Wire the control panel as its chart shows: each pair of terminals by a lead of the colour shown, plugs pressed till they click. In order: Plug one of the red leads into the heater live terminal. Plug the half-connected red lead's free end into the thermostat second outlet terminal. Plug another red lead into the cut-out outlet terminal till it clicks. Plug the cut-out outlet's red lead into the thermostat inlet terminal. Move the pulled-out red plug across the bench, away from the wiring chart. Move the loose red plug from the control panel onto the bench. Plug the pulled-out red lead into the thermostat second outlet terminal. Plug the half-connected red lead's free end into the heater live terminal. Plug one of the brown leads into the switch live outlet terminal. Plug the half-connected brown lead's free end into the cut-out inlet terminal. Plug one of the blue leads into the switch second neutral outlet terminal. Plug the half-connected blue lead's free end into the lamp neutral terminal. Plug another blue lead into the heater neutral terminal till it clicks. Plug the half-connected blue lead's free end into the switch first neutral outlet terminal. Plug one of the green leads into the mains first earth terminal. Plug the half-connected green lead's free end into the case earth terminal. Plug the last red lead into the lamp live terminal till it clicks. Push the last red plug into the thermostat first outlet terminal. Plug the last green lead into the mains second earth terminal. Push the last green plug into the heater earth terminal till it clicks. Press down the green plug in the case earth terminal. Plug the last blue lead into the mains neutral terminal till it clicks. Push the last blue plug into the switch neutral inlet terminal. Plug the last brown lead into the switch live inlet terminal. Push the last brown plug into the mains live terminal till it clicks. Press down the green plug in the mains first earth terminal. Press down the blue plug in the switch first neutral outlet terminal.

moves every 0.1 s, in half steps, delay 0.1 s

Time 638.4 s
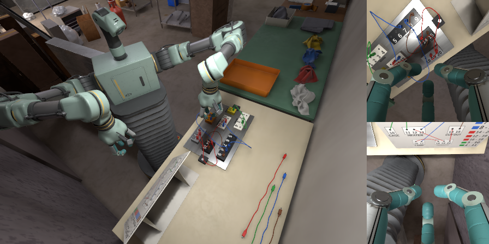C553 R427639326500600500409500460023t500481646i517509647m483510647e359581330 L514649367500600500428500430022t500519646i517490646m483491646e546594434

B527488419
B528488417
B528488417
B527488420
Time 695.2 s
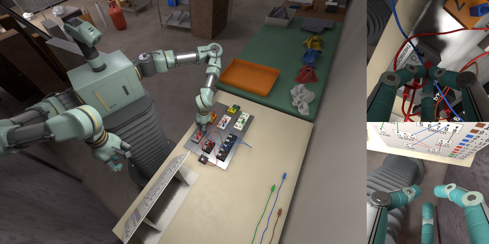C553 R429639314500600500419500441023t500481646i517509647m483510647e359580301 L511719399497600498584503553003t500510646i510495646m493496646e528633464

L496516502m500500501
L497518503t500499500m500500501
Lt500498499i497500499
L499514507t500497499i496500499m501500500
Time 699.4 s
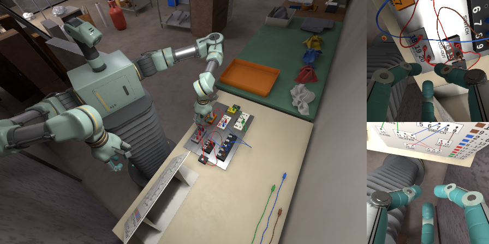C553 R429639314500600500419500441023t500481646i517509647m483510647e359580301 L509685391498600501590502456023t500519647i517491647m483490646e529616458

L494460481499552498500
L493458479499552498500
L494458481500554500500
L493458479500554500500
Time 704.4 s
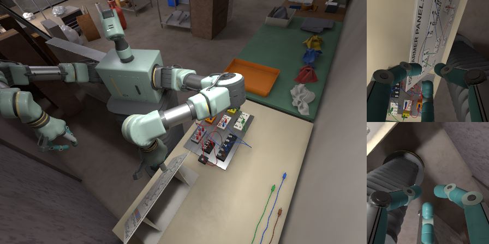C553 R368639337500600500404500528023t500481646i517509647m483510647e316580384 L460648311500600501400500492023t500519647i517491647m483490646e524590340

B497520438
B498517445
B498515453
B498512461
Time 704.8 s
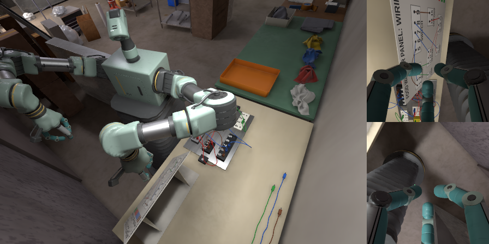C553 R361639345500600500409500542023t500481646i517509647m483510647e316580398 L449648306500600501400500507023t500519647i517491647m483490646e517590328

B499510470
B499507479
B499504489
hold
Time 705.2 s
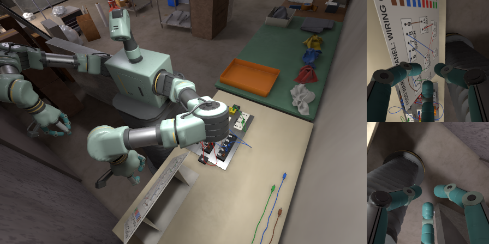C553 R358639350500600500413500549023t500481646i517509647m483510647e317580408 L442648304500600501401500514023t500519647i517491647m483490646e511590319

hold
hold
hold
hold
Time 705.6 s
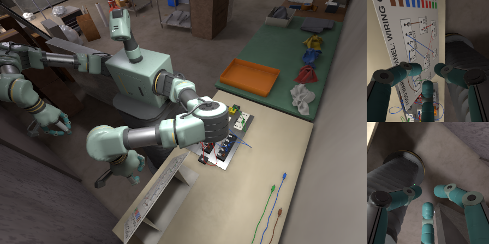C553 R358639351500600500413500549023t500481646i517509647m483510647e318580409 L442648304500600501401500515023t500519647i517491647m483490646e511590319

hold
R500502504 L500502504
R500512504e500518496 L500512504e494516498
R500530504e500536496 L500530504e494534498
R500550504e500554496 L500550502e496552498
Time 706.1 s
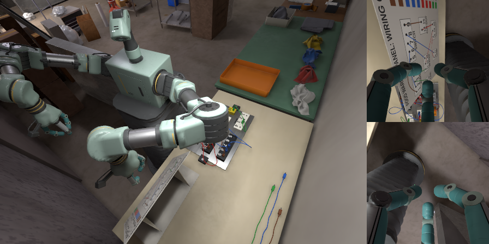C553 R358640351500600500413500549023t500481646i517509647m483510647e318581409 L442649304500600501401500515023t500519647i517491647m483490646e511591318

R500566502e498566494 L500566502e496564496
R500564502e500564494 L500564502e496564496
R500562502e500562496 L500560502e496562496
R500556504e500560496 L500554504e496560498
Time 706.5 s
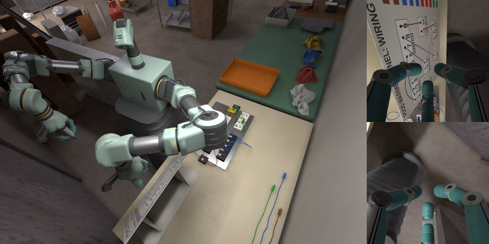C553 R358651350500600500413500549023t500481646i517509647m483510647e317592408 L442661304500600501401500515023t500519647i517491647m483490646e511602318

R500554504e500560496 L500554504e494558498
R500552504e500558496 L500552504e494556498
R500550502e502556496 L500550504e494554498
R500542502e504550498 L500542502e494550500
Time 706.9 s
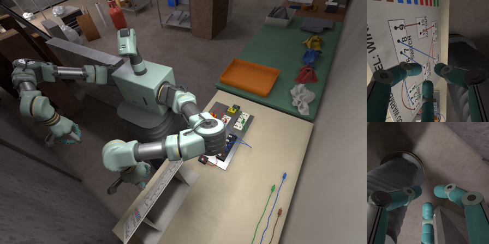C553 R358659351500600500413500549023t500481646i517509647m483510647e317599408 L442669304500600501401500515023t500519647i517491647m483490646e511609318

R500530502e506540498 L500528502e494538502
hold
hold
hold
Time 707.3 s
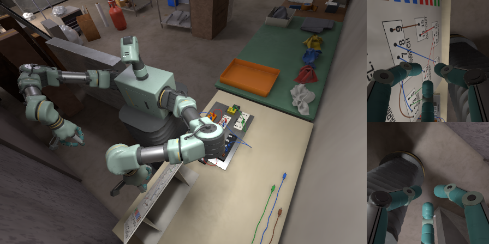C553 R358664350500600500413500549023t500481646i517509647m483510647e318606409 L442673304500600501401500515023t500519647i517491647m483490646e511615319

hold
hold
L510490494500496502500t500499500i499501500
L523478483500492504500i499500500
L541462468500486508500i499500500
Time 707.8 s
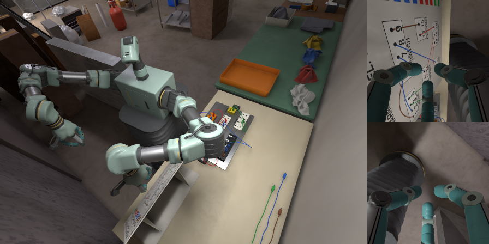C553 R358664350500600500413500549023t500481646i517509647m483510647e318606409 L443673304500600501401500514022t500519647i516491647m483490646e512615319

R502498504 L558450456502480510500i501500500
L572440443501472514500i501500500
L585434433501466516500
L595436426499464518500
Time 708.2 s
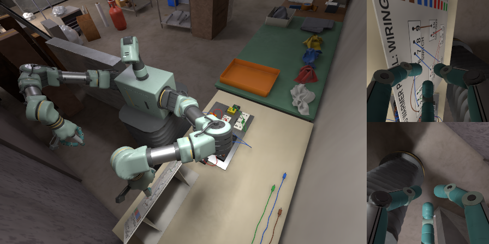C553 R358664351500600500413500549023t500481646i517509647m483510647e318606409 L450667298495600501400495505022t500519647i516491647m483490646e519616322

L603444422497462520500
L609458421497462520500
L613472419495462518500
L615490421495462518500
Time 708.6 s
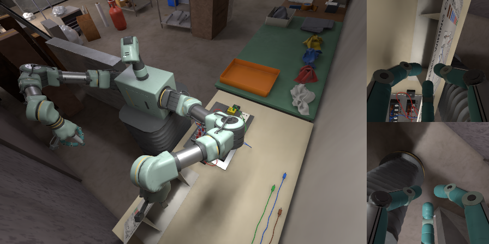C553 R358664350500600500413500549023t500481646i517509647m483510647e318606409 L465658285484599499403484485022t500519647i517491647m483490646e529618327

L615506421493462518500
L613526425493462518500
L609544428491462518500
L603564432491462516500
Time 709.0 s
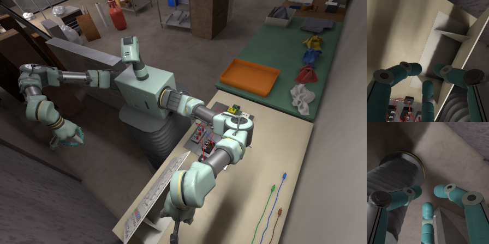C553 R358664350500600500413500549023t500481646i517509647m483510647e318606409 L483658272474596492410473466022t500519647i517491647m483490646e537625331

L597578438489462516500
L588590444489462516500
L582598447487460515500
L578604449487460515500
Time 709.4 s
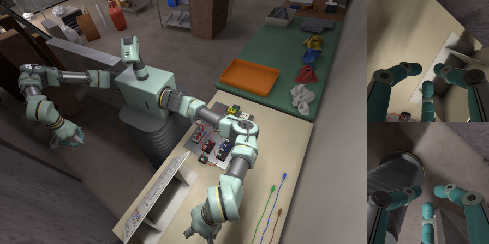C553 R358664350500600500413500549023t500481646i517509647m483510647e318606409 L500671260468593480423462448022t500519647i517491647m483490646e546638334

L576606451485460515500
L576606453485462513500
L576606453483462513500
L576606453483462513500
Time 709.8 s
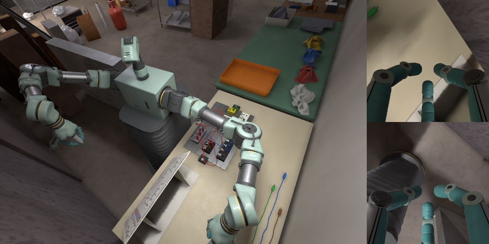C553 R358664350500600500413500549023t500481646i517509647m483510647e318606409 L512688251466588467439453436022t500519647i517491647m483490646e551647339

L576606453481462513500
L576606451482462511500
L574606453482462509500
L572602455482462509500
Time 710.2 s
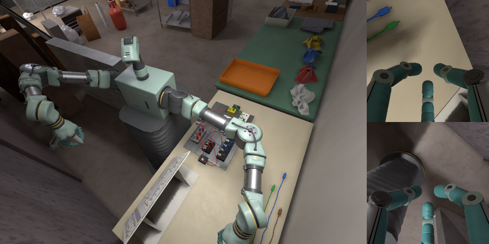C553 R358664350500600500413500549023t500481646i517509647m483510647e318606409 L523703243468583455454444431022t500518647i517491647m483490646e552651340

L566596457484464507500
L558584462486470505500
L549570468488476503500
L539554476490482502500
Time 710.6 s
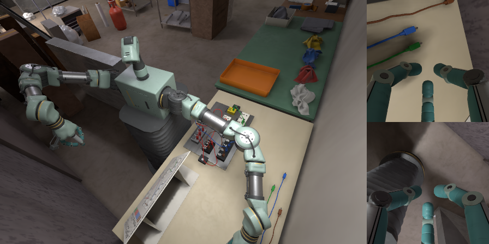C553 R358664350500600500413500549023t500481646i517509647m483510647e318606409 L534719236474577442471437428022t500518647i517491647m483490646e551654338

L529538483
L516522491496494500500
hold
hold
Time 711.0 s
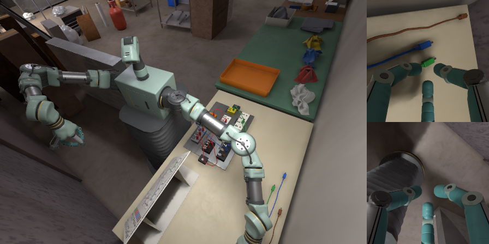C553 R358664350500600500413500549023t500481646i517509647m483510647e318606409 L539728231478575437477433429022t500518647i517491647m483490646e547657334

hold
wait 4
L496494504
hold
hold
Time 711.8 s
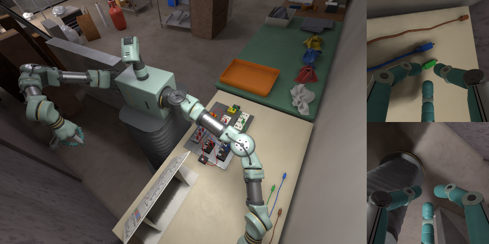C553 R358664350500600500413500549023t500481646i517509647m483510647e318606409 L539728231478574437477433429022t500518647i517491647m483490646e547657334

hold
L492502492
L487510479502500498500
L479522467
